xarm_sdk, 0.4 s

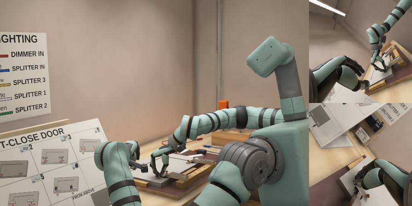R 502 136 57, 6 3 -100, 91 42 7, 1, tips 13 33 104, 18 45 105, 3 48 105. L 444 289 147, 39 -51 -77, -47 61 -64, 22, tips 13 -22 104, 18 -56 105, 4 -57 106. Base. Camera -410 971 490, 74 -66 -15, -67 -74 -2
right.set_servo_cartesian([501.9, 135.9, 57.0, 176.0, 0.0, 114.6])
right.set_gripper_position(9)
right.move_thumb(13.0, 33.2, 104.4)
right.move_index(17.7, 45.2, 105.3)
right.move_middle(3.1, 48.2, 105.1)
left.set_servo_cartesian([444.3, 288.9, 147.1, -140.0, 0.0, -142.6])
left.set_gripper_position(227)
left.move_thumb(12.9, -22.3, 104.5)
left.move_index(17.7, -56.2, 104.9)
left.move_middle(3.5, -56.5, 105.6)
base.move(0.0, 0.0, 0.0)

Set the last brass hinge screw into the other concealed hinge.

right.set_servo_cartesian([502.3, 135.7, 54.8, 176.0, 0.0, 114.6])
right.set_gripper_position(0)
right.move_thumb(12.7, 34.6, 104.5)
right.move_index(17.5, 44.4, 105.0)
right.move_middle(3.4, 46.4, 104.5)
left.set_servo_cartesian([444.4, 288.8, 147.1, -140.0, 0.0, -142.6])
left.move_thumb(13.0, -22.0, 104.5)
left.move_index(17.8, -56.4, 104.9)
left.move_middle(3.5, -56.6, 105.9)
base.move(0.0, 0.2, 0.0)
